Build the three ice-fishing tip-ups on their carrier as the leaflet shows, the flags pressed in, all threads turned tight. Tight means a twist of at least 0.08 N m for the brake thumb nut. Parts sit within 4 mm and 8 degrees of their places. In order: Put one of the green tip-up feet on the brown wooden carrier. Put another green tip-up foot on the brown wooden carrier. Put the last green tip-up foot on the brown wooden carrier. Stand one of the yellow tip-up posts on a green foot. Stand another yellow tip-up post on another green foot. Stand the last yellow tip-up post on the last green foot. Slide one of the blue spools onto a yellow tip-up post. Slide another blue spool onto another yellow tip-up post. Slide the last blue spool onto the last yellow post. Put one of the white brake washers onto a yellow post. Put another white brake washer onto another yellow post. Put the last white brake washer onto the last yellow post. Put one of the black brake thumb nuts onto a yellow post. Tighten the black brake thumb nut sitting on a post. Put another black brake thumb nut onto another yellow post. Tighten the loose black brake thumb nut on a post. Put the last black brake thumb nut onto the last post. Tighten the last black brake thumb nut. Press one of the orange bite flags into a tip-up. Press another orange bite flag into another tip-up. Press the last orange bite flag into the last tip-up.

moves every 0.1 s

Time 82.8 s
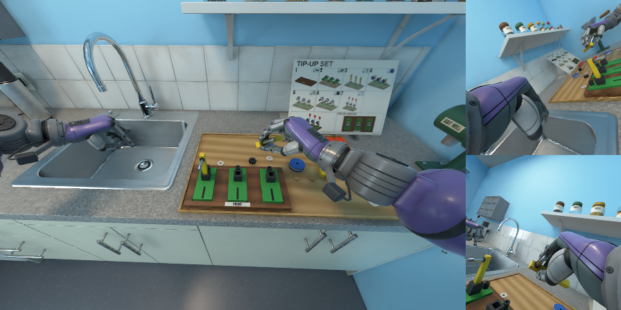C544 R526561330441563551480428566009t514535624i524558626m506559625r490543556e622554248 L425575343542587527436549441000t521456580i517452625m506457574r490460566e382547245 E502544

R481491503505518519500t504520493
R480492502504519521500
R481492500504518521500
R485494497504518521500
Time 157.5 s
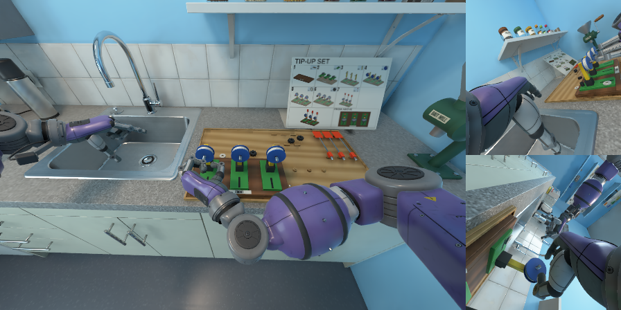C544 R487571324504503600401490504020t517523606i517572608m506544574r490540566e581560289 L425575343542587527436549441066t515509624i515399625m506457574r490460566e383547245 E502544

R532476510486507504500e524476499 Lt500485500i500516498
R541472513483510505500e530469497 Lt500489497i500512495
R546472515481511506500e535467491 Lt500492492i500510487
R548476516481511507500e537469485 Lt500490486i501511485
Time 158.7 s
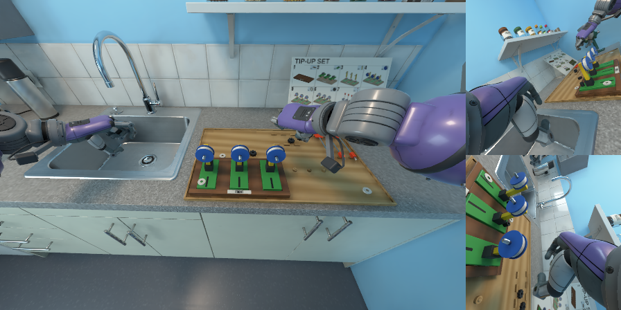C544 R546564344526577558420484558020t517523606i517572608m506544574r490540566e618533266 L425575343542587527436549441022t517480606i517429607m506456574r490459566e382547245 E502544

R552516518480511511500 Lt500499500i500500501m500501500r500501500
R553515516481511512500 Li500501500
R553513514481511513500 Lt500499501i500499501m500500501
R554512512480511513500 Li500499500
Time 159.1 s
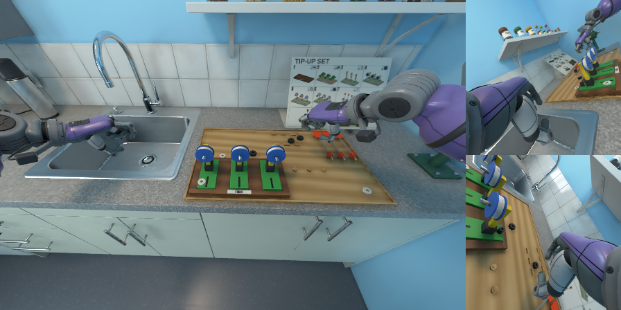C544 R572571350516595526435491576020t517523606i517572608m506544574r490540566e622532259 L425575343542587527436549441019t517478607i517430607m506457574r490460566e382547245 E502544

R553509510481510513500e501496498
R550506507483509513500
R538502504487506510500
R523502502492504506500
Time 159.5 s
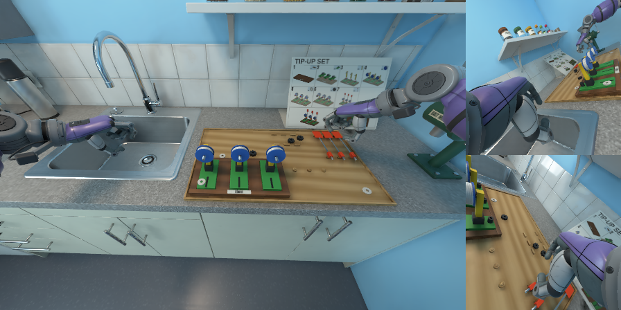C544 R590574352501600502445499583020t517523606i517572608m506544574r490540566e622531260 L425575343542587527436549441019t517477607i517429608m506457574r490460566e382547245 E502544

R511501501496502502500
hold
R500499500500500500500
hold
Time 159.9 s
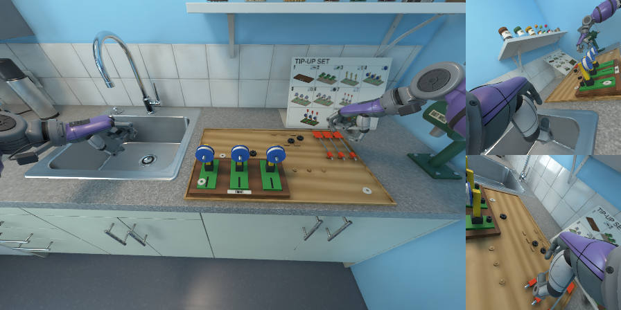C544 R592574352500600500446500584020t517523606i517572608m506544574r490540566e621532261 L425575343542587527436549441019t517477607i517429608m506457574r490460566e382547245 E502544

hold
B499500500
B491499501
R499500500 B479497503
B472495504
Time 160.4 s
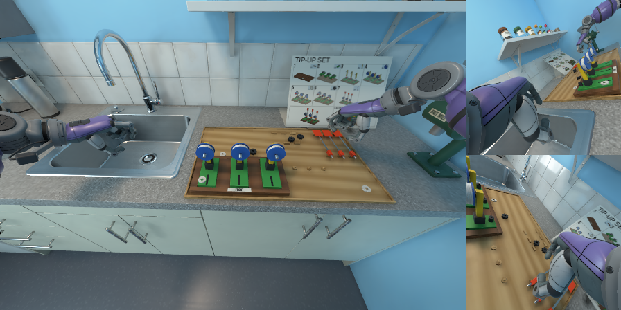C544 R592574352500600500446500584020t517523606i517572608m506544574r490540566e622531260 L425575343542587526436549440019t517477607i517429608m506457574r490460566e383547244 E502544

B476496503
B488498501
hold
hold
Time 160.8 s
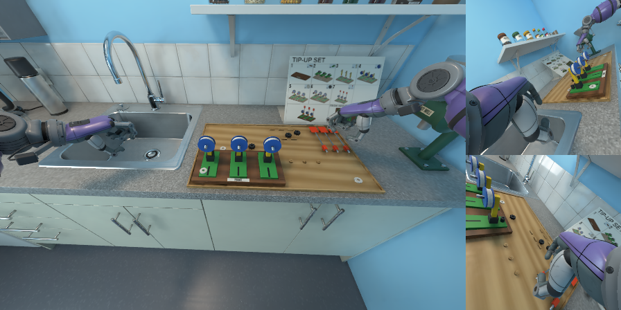C544 R591574352500600501446499584020t517523606i517572608m506544574r490540566e621532261 L425575343542587527436549441019t517477607i517429608m506457574r490460566e382547246 E502544

hold
hold
hold
hold
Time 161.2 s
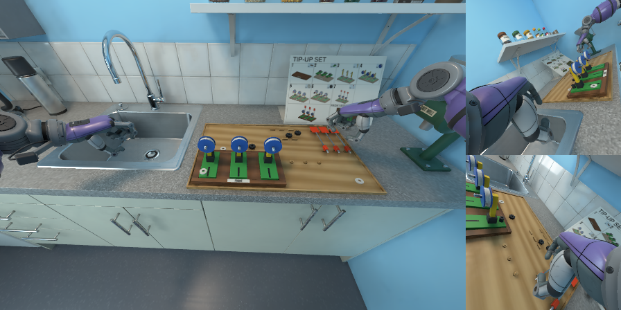C544 R591574352500600500446500584020t517523606i517572608m506544574r490540566e621532261 L425575343542587527436549441019t517477607i517429608m506457574r490460566e382547246 E502544

L502495504497497500500
L505489505494493500500
L509484507491488500500
L513484509488486500500
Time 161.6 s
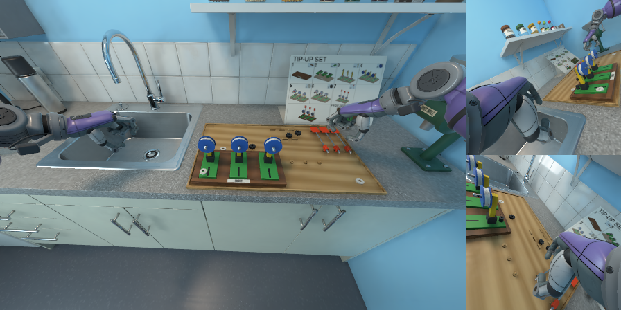C544 R591574352500600500446500584020t517523606i517572608m506544574r490540566e621532261 L427571345540589523443544431019t517477607i517429608m506457574r490460566e382544246 E502544

L516491509488485500500
L518501506488485501500
L520509501489484501500
L522514497489483501500
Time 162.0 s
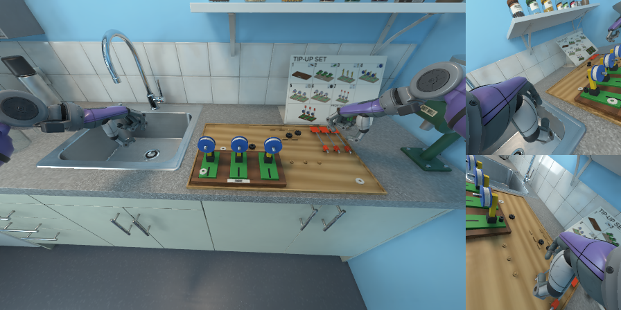C544 R591574352500600500446500584020t517523606i517572608m506544574r490540566e621532261 L435571347534593516460529413019t517477607i517429608m506457574r490460566e383543250 E502544

L523517494490482502500
L525516494490481502500
L528515493490480502500
L531515492490478503500
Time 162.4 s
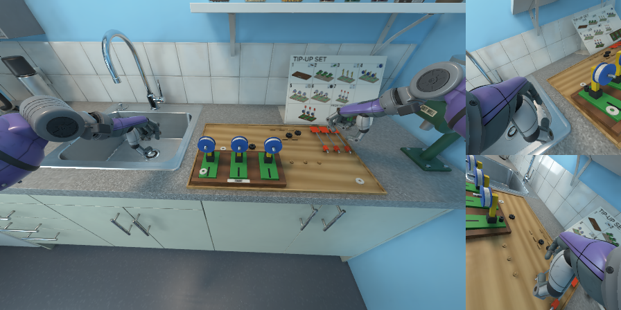C544 R591574352500600500446500584020t517523606i517572608m506544574r490540566e621532261 L445578344528596509484514402019t517477607i517429608m506457574r490460566e385546255 E502544

L533513491491476503500
L534511491493475503500
L536510490494475503500
L536510490495475503500
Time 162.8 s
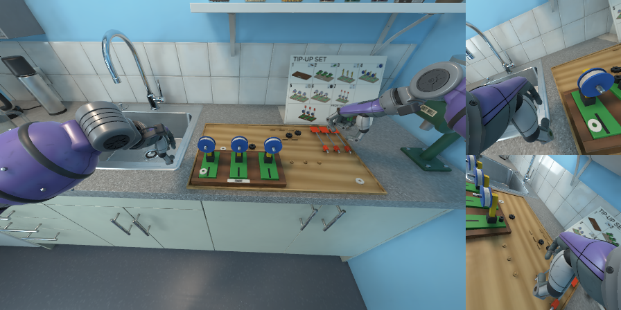C544 R591574352500600500446500584020t517523606i517572608m506544574r490540566e621532261 L458583340521597507515504401019t517477607i517429608m506457574r490460566e395556268 E502544

L537511489496474502500
L537511489497474501500e547519536
L533511490498476501500
L529512491499479501500e540510524
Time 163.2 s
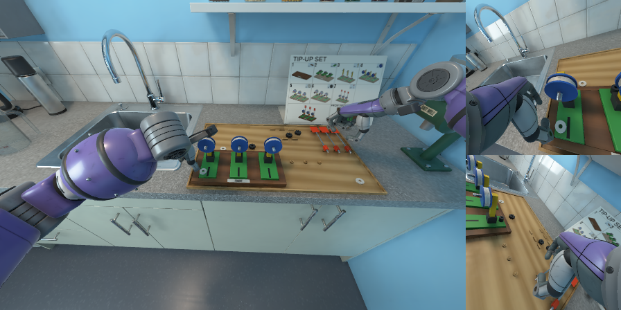C544 R591574352500600500446500584020t517523606i517572608m506544574r490540566e621532261 L473587336516598510551500414019t517477607i517429608m506457574r490460566e414565283 E502544

L521512493500485500500e524497517
L512510496500490500500e510488513
L504506498500495500500e503490508
Le500496503
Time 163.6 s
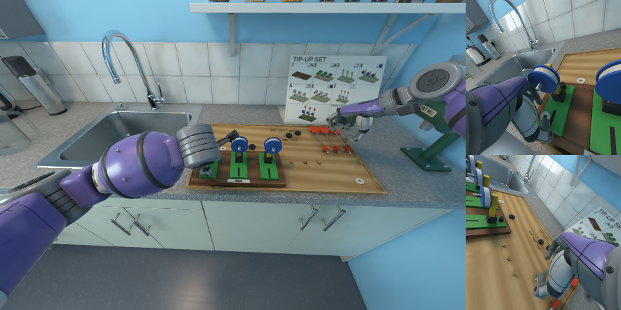C544 R591574352500600500446500584020t517523606i517572608m506544574r490540566e621532261 L481592333514598513568500426019t517477607i517429608m506457574r490460566e421563288 E502544

hold
hold
L499505499
L498510498
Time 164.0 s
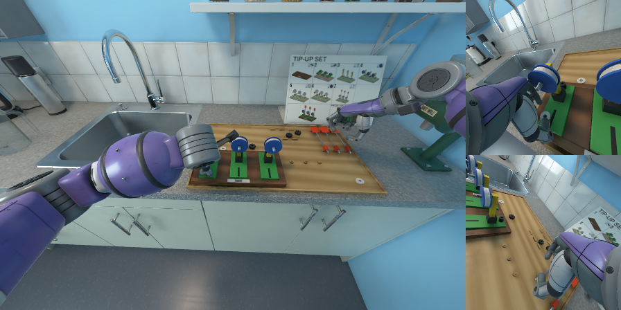C544 R591574352500600500446500584020t517523606i517572608m506544574r490540566e621532261 L481592333514598513567500426019t517477607i517429608m506457574r490460566e421563288 E502544

L499512499500500499500
L500509500
L500506500
hold
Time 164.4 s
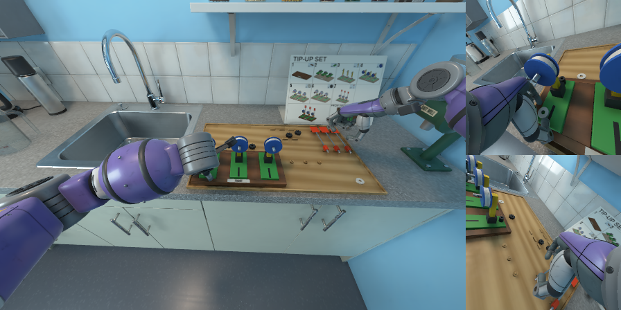C544 R591574352500600500446500584020t517523606i517572608m506544574r490540566e621532261 L480596333515598513567500426019t517477607i517429608m506457574r490460566e420564287 E502544

hold
hold
hold
hold
